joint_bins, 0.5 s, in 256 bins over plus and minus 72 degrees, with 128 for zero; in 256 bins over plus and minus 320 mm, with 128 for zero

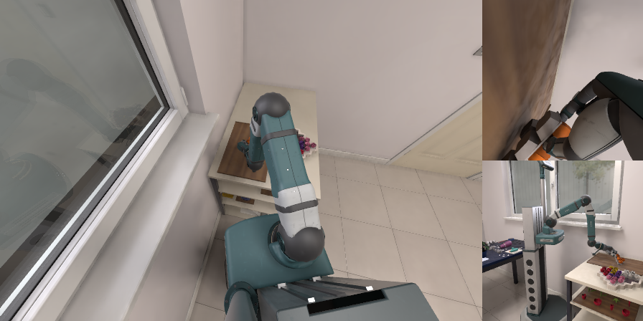R joints -5 54 122 -66 -74, 632 25 63, 75 -51 -42, 57 82 0, 12, tips 15 28 124, 16 64 125, 7 45 63. Torso joints 665. Base. Camera 11 163 805, 56 -8 -83, -15 -99 0

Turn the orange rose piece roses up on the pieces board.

127 128 128 136 135 0 128 128 128 128 128 128 128 128 128 128 128 128 128
